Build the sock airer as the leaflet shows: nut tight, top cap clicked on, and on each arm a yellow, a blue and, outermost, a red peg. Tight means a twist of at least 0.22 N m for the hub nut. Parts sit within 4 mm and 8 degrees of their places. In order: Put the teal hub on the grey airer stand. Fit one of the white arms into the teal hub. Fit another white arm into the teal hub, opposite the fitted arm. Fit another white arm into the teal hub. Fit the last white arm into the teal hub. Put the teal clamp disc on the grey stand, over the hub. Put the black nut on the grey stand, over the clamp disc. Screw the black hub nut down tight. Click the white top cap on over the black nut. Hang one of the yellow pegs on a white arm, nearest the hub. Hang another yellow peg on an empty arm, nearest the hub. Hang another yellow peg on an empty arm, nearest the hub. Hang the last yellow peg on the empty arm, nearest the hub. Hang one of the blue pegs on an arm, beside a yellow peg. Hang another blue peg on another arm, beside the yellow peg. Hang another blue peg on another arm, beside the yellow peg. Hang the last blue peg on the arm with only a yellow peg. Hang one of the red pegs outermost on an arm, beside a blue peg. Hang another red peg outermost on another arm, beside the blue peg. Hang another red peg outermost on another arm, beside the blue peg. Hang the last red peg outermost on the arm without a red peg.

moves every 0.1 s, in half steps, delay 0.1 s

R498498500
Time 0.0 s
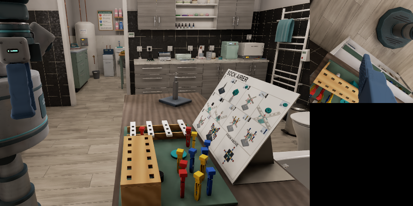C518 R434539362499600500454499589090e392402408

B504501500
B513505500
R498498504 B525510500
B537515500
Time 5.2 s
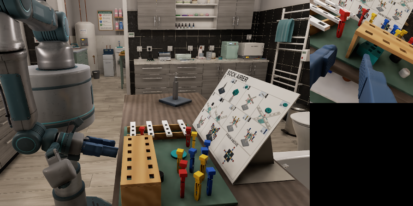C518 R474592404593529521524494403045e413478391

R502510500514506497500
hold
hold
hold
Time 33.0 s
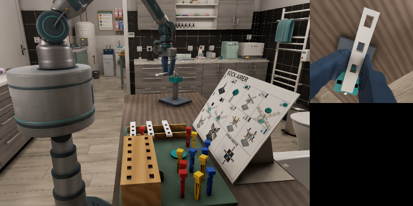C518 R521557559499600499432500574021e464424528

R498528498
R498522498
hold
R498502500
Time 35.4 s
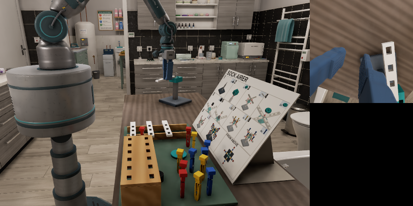C518 R521559530499600500487500599034e466419511

R497536390498566498500
R497536390498566498500
R495536390498568498500
R495538388498568498500
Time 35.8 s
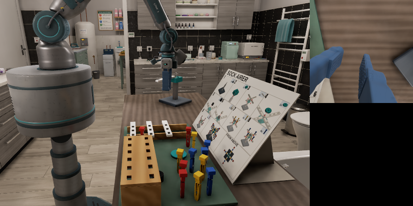C518 R520567507499600500536501593034e472422499

R497536390498566498500
R497536390498566498500
R497536390498566498500
R495538390498566498500
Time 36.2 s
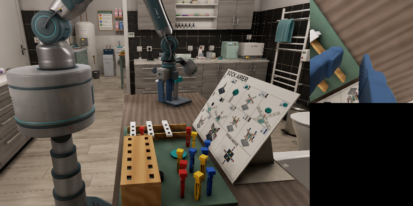C518 R520576484499600500576500566034e476428484

R497536392498564498500
R497534398498562500500
R498528414498552500500
R497518438496538498500
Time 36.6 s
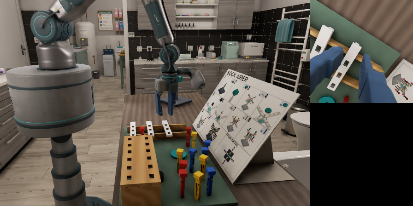C518 R520584462499600501597501525034e479434470

R496510466496522498500
R499502488
hold
R498496500
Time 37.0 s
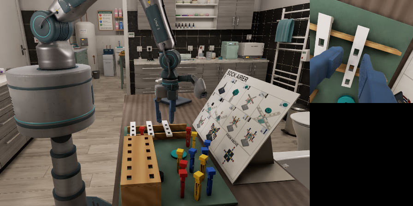C518 R520586456500600499599500511034e479436468

hold
R498496500500500500500
R498500500
R496514500502500500500
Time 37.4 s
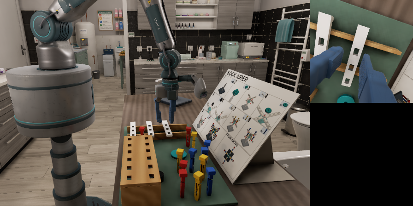C518 R520586455500600499599500511034e479436468

R494528502
R494536502
R496532502
R496522500
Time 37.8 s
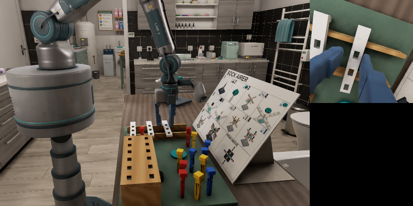C518 R519592456499600500599501511034e482441466

R498510500
hold
hold
R498498500500502500466
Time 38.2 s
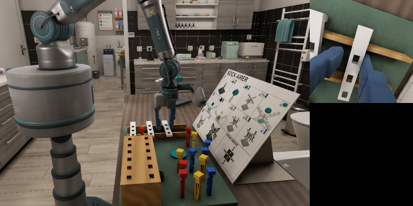C518 R519595456500600500599500511034e483443466

hold
hold
hold
R496496502
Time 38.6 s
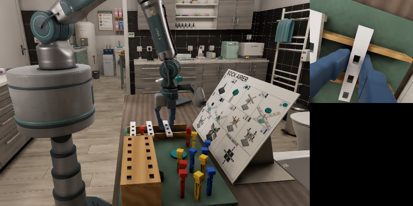C518 R519595455499600500599501510021e483443466

hold
R498494502
R498480500
R498464500
R498456500
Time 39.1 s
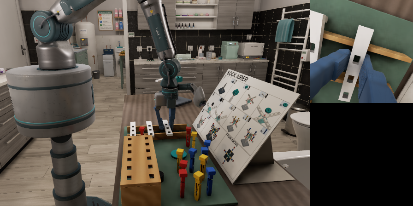C518 R519593456499600500599501510021e481440466

R498458500
R498472500
hold
hold
